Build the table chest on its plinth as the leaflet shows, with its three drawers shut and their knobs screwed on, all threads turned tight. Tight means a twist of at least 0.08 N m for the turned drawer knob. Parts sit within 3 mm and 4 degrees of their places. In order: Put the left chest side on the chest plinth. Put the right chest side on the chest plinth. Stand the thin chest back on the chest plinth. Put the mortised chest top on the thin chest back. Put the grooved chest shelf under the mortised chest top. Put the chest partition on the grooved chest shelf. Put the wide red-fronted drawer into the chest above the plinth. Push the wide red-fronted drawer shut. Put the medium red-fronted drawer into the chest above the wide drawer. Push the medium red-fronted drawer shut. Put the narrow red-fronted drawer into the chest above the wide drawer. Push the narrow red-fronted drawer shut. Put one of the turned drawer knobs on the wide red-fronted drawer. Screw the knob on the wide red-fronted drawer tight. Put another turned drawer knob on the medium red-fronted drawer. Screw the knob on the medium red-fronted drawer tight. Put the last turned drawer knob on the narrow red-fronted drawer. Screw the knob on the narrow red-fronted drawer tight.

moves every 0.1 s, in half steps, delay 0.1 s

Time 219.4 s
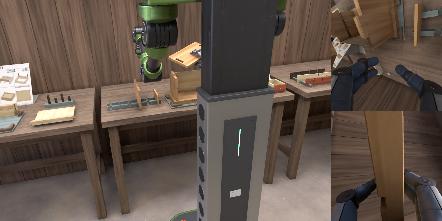C525 R537602678431470566511406469010t500487643i512514645m488514645e593628554 L469612669547582533412547506031t500524645i512477647m488476646e475598575

R491520460478546501500 L419556459486476548500
R493520462478546501500 L419558459486476548500
R491520462478546501500 L421556461486476546500
R493520464478548501500 L423556461486476546500
R493522464478548501500 L427552463487476542500
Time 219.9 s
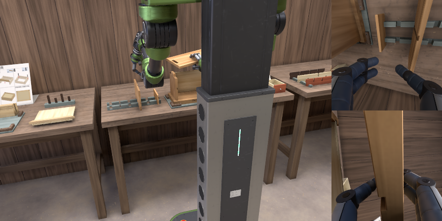C525 R536607671455482587504402482010t500487643i512514645m488514645e592630544 L452624662515594530403519488031t500524645i512477647m488476646e477604570

R493530466478546501500 L439546468489480536500
R495538468480540501500 L453534476493484528500
R497548476486528501500 L471520483495490520500
R501550486 L484510491
R500540492
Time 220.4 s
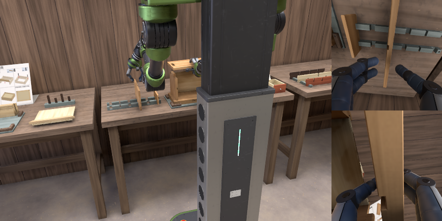C525 R535615667477493597501400493010t500487643i512514645m488514645e591630541 L443631658495597525402501478031t500524645i512477647m488476646e478607568

R502522496
L502498498500500500500
hold
hold
hold
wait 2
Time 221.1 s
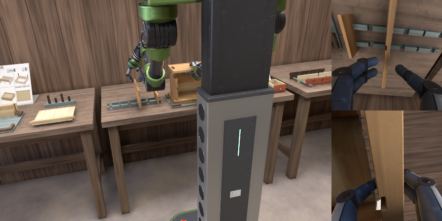C525 R536618666478493597502400493010t500487643i512514645m488514645e591631541 L443631658494597525403500478031t500524645i512477647m488476646e479606568

R502496500
R504496500 L502498500
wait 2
Rt500524487i500478489
R500498498
hold
R500500498
R498510496
R498520494502500500500
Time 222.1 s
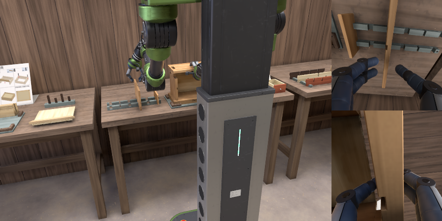C525 R536618667478493597502400493010t500487643i512514645m488513645e591631541 L443631658494597525403500478031t500524645i512477647m488476646e479606568

R498524494
R500522496
R500518496
R500516496
hold
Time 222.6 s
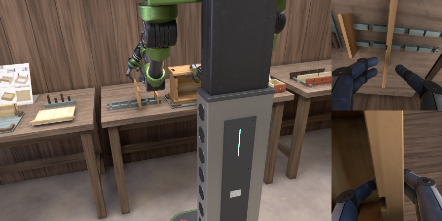C525 R536622666478493597501400493010t500487643i512514645m488514645e592631539 L443631658494597525403500478031t500524645i512477647m488476646e479606568

R500504498
hold
hold
hold
R502504498 L500518496t500496500i500504500m500503500
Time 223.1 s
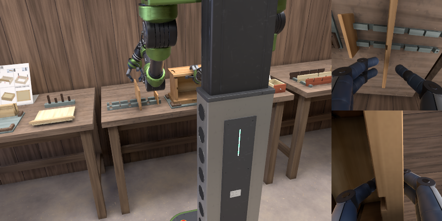C525 R535624666478493597501400493010t500487643i512514645m488514645e592631539 L443631658494597525403500478031t500524645i512477647m488476646e479606568

R502510498 L500542496t500496499i500504499m500502500
R502516498 L502570496t500486495i500511496m500510497
R502518498t500518491i500483492m500482492 L502586498t500498500i500502500m500501500
R500514498500500500500t500506498i500494498m500494498 L502584496t500490497i500509498m500508498
Rt500499500i500501500m500501500 L500570498t500503503i500499502m500499502
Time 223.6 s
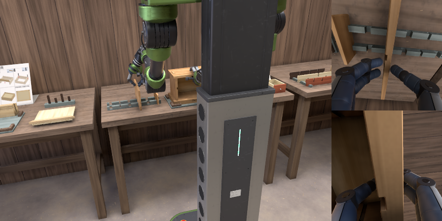C525 R536627666478492597502400493010t500486643i512514645m488514646e593631538 L443643658494597525403500478016t500516644i512484645m488482645e479609565

R500504498t500498500i500502500m500502500 L500546498t500500502i500502501m500502501
Rt500497500i500503500m500503500 L500526498t500500503i500502502m500501502
Rt500496500i500503500m500503500 L500512498t500497501m500504501
R502502498t500493501i500507500m500507500 Lt500495500i500505500m500504500
Rt500493501i500507500m500508500 Lt500494500i500506500m500506500
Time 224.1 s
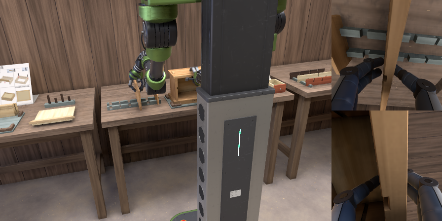C525 R536627666478493597501400493021t500481644i512519646m488519646e593631538 L443649658494597525403500478010t500514646i512487647m488485647e479610564

Rt500494502m500505501 Lt500499500i500501500m500506500
Ri500502500
Rt500498501i500500501 Lt500487494i500511495m500508496
Lt500475487i500520491m500516492
Lt500467479i500526486m500523487
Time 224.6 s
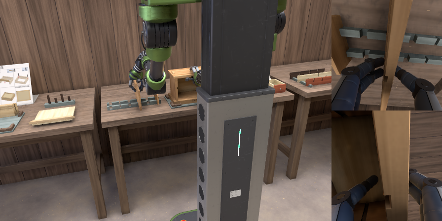C525 R536627666478493597501400493032t500476645i512524647m488524647e593631538 L443649658494597525403500478006t500512645i512489647m488489647e479610564

R500498494 L502494498t500469480
R507498474 L502476498t500470481
R512498446 L502450498t500471482
R521498411 L502418504504500500500m500524487
R528496383500498500500t500499500i500501500 L505394514508500500500
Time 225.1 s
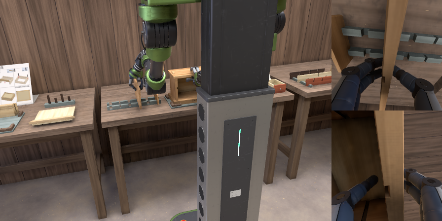C525 R537627661478493597501400493032t500475645i512524647m488524647e596631534 L443644658495597525403500478005t500510645i512489647m488489646e479609565

R541488373500492500500 L512392542518502499500
R552474382502484498500 L523398575532504499500
R567456418502472496500 L537412597540506497500
R580440457504462496500 L548418610546506496500
R588426495510454494500 L562424608546508492500
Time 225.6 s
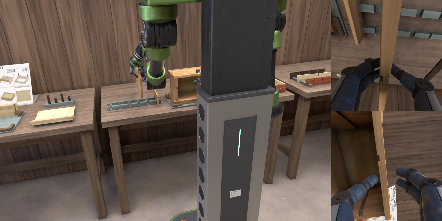C525 R547623641466494594501400494033t500475645i512524647m488524647e606630515 L447626672496590543402505481005t500510644i512489647m488488646e480604571

R593420517516452497500 L574426605544510490500
R597422533524452497500 L585428599543510486500
R597428543528452499500 L593428593541512483500
R594438547532454501500 L599430586539512479500
R590448551534456503500 L603430580537514477500
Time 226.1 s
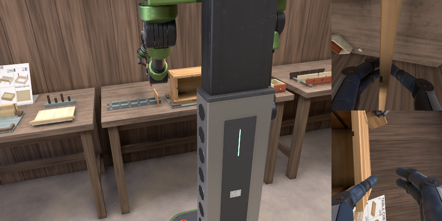C525 R564609647439484578502402482033t500475645i512525647m488524647e598631520 L463612692507575566402518490005t500510644i512489647m488488647e484598577

R580462553536458505500 L609430572533514473500
R570472557536458505500 L612428566531514469500
R556486562536458507500 L618430556525518465500
R546494570536460509500 L620430548521520463500
R535502573536460511500 L625436536513524460500
